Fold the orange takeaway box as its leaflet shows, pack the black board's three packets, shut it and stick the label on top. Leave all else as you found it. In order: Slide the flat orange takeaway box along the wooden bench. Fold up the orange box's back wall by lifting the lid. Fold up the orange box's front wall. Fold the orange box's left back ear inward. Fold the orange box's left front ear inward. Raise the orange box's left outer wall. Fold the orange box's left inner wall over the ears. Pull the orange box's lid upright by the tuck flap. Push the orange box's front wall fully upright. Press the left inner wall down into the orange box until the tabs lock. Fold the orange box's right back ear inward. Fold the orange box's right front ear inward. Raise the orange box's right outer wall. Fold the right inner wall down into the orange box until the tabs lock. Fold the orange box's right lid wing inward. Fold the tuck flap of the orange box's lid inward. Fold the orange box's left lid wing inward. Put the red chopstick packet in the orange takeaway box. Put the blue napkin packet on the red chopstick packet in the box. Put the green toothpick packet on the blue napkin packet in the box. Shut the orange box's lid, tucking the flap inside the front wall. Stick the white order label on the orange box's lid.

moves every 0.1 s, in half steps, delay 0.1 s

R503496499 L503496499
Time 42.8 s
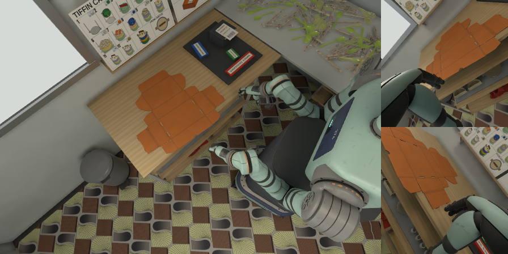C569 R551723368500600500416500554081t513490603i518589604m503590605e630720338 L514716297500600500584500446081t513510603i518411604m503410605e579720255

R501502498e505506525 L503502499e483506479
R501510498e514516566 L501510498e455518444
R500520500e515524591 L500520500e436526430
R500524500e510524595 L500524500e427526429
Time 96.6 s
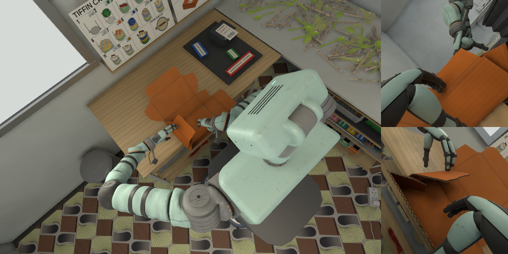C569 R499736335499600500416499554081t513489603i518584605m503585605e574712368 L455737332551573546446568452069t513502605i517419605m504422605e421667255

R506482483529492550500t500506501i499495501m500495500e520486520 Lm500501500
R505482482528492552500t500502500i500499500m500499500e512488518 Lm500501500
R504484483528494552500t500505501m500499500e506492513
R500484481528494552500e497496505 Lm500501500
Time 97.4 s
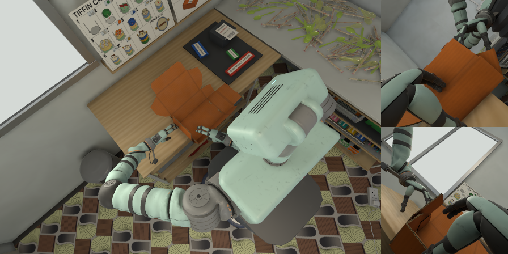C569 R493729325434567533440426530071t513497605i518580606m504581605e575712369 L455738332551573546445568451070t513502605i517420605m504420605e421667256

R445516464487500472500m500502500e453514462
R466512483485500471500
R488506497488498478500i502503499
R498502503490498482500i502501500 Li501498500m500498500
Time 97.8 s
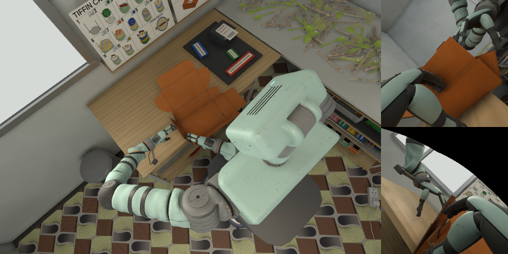C569 R484733318443577528431436534071t513498604i517582605m503582605e566715361 L455738332551573546446569451069t513502605i517421605m503421605e421667255

R501502506492500483500
R501500503495500490500i500499500
hold
hold
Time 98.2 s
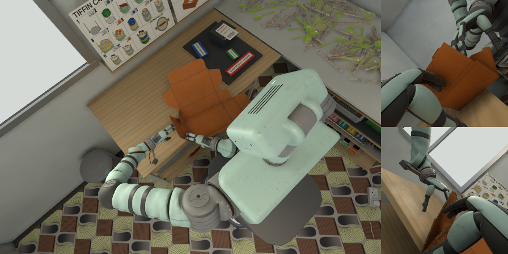C569 R483734319453585523424447538072t512497604i518582605m503582605e566715361 L455738332551573546445568451071t513502605i518419605m503419605e421667256

R503498502500500500500
hold
R503496499
R522476493
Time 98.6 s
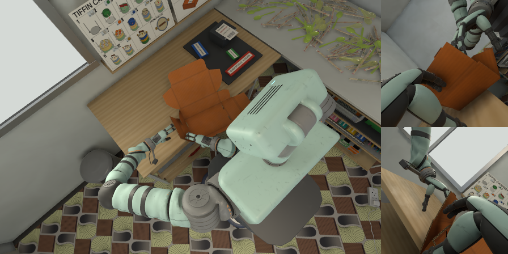C569 R483734319453585523424447538072t512497604i518582605m503582605e566715361 L455738332551573546445568451071t513502605i518419605m503419605e421667256

R548450486e520508494
R553446511499494494500e527492525
R543456547497484486500e533462570
R532474576494474477500e535420611
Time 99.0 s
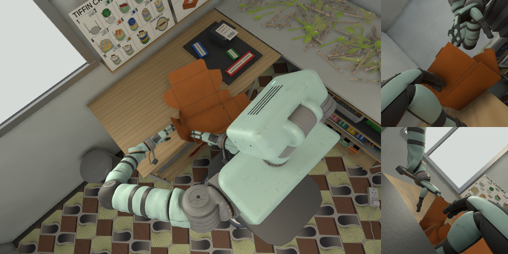C569 R492725320455587520420450535072t513497604i518582605m503582605e570715363 L455738332551573546445568452071t513502605i518419605m503419605e421667256

R522488591492466468500e534376634
R517498595494460465500e538344628
R518502593494458465500e546332602
R519514589495456468500
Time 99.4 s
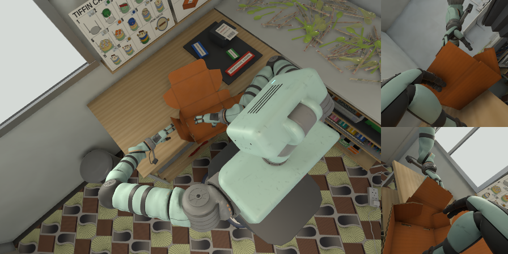C569 R498724340473596506405473512072t513497604i518582605m504582605e578690389 L455738332551573545445568451071t513502605i518419605m503419605e421667256

R519532581499454473500
R516548575502454475500
R511560567503458478500
R504572548501468484500
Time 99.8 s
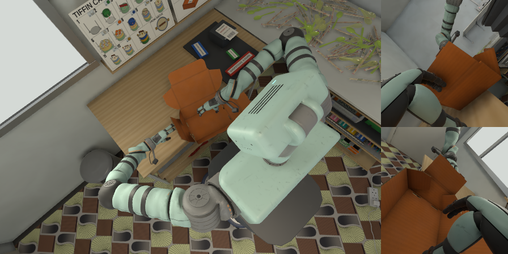C569 R502733357493600499403493479072t513497604i518582605m504582605e585663399 L456738332551573546445568451071t513502605i518419605m503419605e421667255

R497580527502482489500
R498564511503492495500
R500534500
R502516497
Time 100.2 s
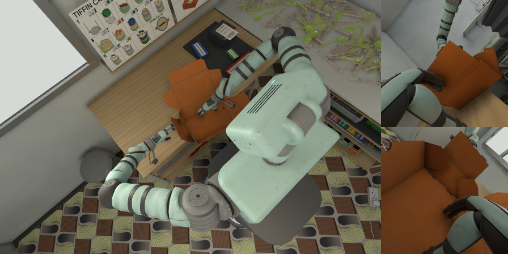C569 R502748363500600500406500467072t513497604i518582605m504582605e578662399 L455738332551573545445568451071t513502605i518419605m503419605e421667255

R504512498500500500500
R503510499
R503510499 Li499500500
Rm500500501
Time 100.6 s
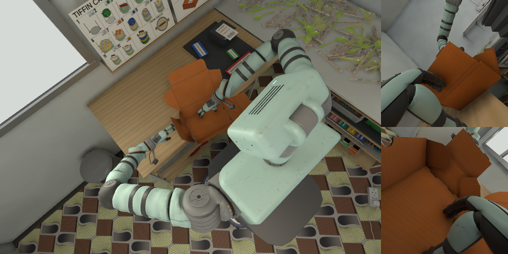C569 R502749362499600500406499467073t513497604i518582605m503582604e577664399 L456738332551573546445568451071t513502605i518419605m503419605e421667256

hold
Rt500500501
R493510496501496498500m500501502 L494496491
R479510491501490498500 L483496479499500502500
R465510487499486497500 L473498468
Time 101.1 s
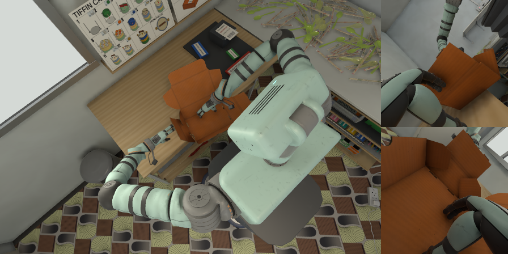C569 R500749362499600500407499464072t513494604i518582605m503577604e576664399 L454738331551573545445568451071t513502605i517419605m503419605e421667255

R454510482499482497500t500503500m500509502 L467500462499498502500
R450510482499480497500m500511502e394456476 L464500457
R448510481501480496500t499504501m500513502 L462500456497500501500
R448510481502480497500t499505501m500515502 L464500457
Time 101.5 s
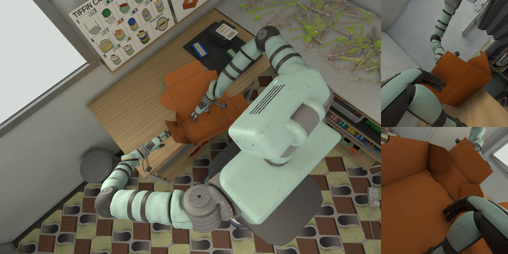C569 R490749359499600499412498452071t513494604i518582605m504573604e560657396 L447738322549574545445567450071t513502605i517419605m503419605e421665249

R450512484502480497500t499505501m500517501 L464498460499500502500
R456510488502482497500t499505501m500519501 L473496468499500502500
R462510489502486497500t499506501m500519501 L484498480
R478510490502490497500m499516500 L491498492
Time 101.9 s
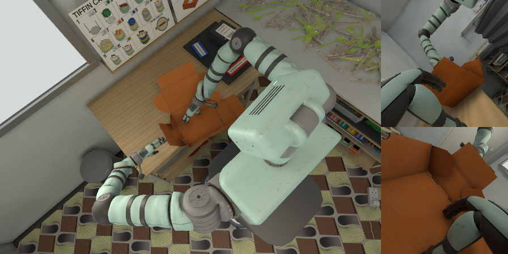C569 R479749356498600499420498441073t514496605i518582605m504581605e534643383 L440738314549575544444566449071t513502605i517419605m503419605e420663245

R494510494t498504500m499513499 L498498499499500502500
R507510497501500496500i500499501m499504500e498510499
R514510500499504497500t499508501i500495501m500494500e513516516
R514510500501504498500t500514502i500491501m500489501
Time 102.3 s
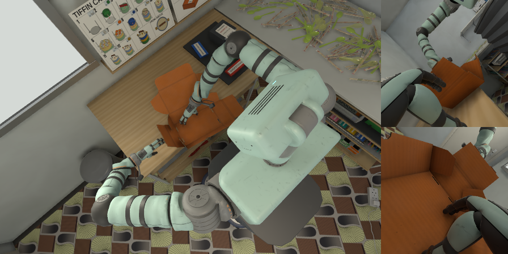C569 R477749356499600500421499439078t513497604i518582605m503593605e530642379 L439738314548576544444565449071t513502605i517419605m503419605e420663244

R512510500501502498500t501515502i500489501m500488501
Rt502515501m500489501
Rm500492501
Rt502510500i500495500
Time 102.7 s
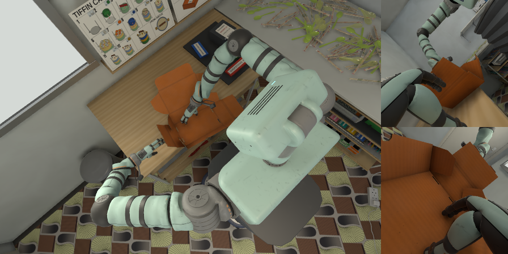C569 R478749356500600500420500440064t511503606i518577606m503584605e532642380 L439738313548576544444565449071t513502605i517419605m503419605e420663244

R506512499t501505500i500498500m500497500
R504510498t501499500i500502500m500499500
R502504497t501497500i500503500
R501496496t501496500i500504500
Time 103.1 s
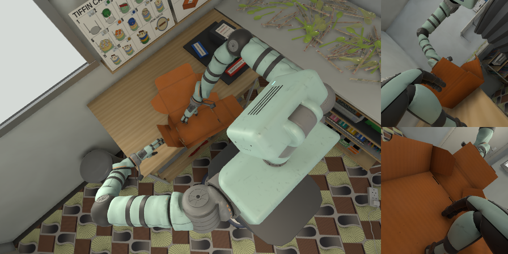C569 R479748356500600500420500440061t511505606i518575606m503582605e531642380 L439738314548576544444565449071t513502605i517419605m503419605e420663244

R502484497t501495499i500505499
R509476497499506502500t501493499i500505499 L502496501
R531484489497520501500 L500496507500504500500e500506522
R547490490498528499500e636596591 L501498513501506498500e501508532
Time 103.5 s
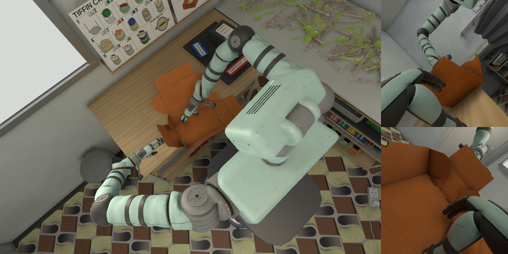C569 R479746355500600500417499444070t513499605i518581605m503582605e534640382 L439738314549576544444566449071t513502605i517419605m503419605e420663244

R532494502500518500500e591570550 L502498511500504500500e501508520
R511496505e522520510
R501498496e497500498 L499498497
R500498493500500500500e492498497
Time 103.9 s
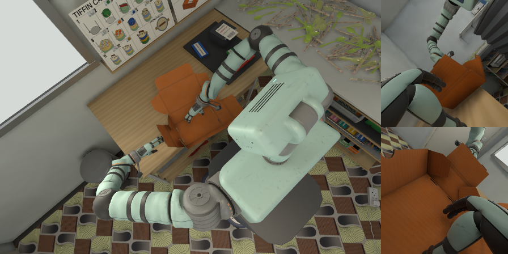C569 R485745355500600499412500453072t513497605i518582605m503582605e553653394 L439738316550576542443566451071t513502605i517419605m503419605e420664247

R501498496
hold
hold
hold
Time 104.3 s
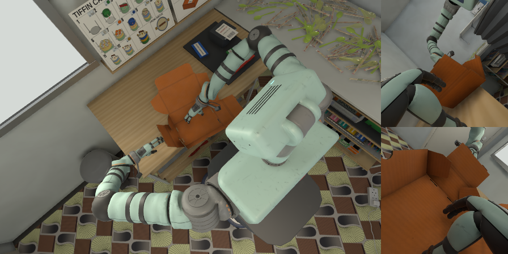C569 R484745355500600499412500453072t513497605i518582605m503582605e553653394 L438738316550575543443566451071t513502605i517419605m503419605e420664247

hold
R506496499500504500500 L501496498500502500500
R513496502502510501500 L499494502501504498500
R538506501502522501500 L498496511501506498500
